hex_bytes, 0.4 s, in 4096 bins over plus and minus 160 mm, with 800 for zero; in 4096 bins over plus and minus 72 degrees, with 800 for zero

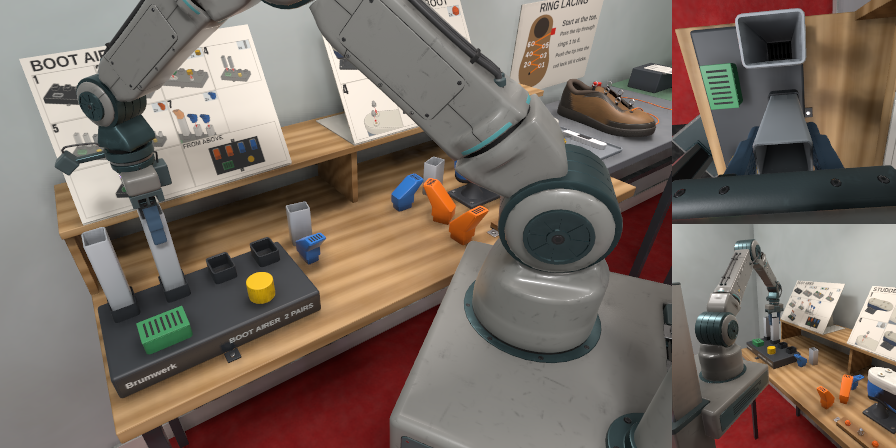R -326 413 622, 0 100 -1, -51 1 86, 47. Base. Camera 603, -3 56 83, 100 5 0

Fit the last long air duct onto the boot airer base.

7FA7F9878800800800AFD800800800
